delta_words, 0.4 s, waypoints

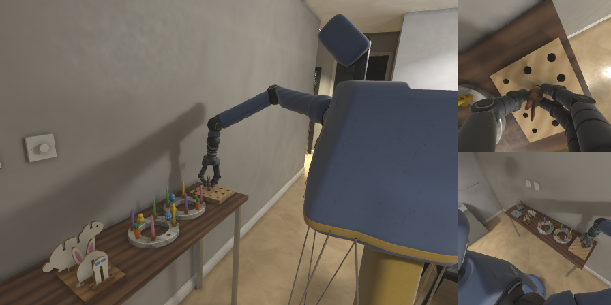R -106 590 1434, -9 100 -4, 87 9 49, 20, tips 0 -22 177, 15 20 178, -15 19 179. Base. Camera 659, 1 26 96, 100 -3 0

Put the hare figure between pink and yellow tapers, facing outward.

R left 6 up 70 near 20 tipaway 1 cw 3 tipleft 1 close 15t500506498i500497499m500497499 B500500500
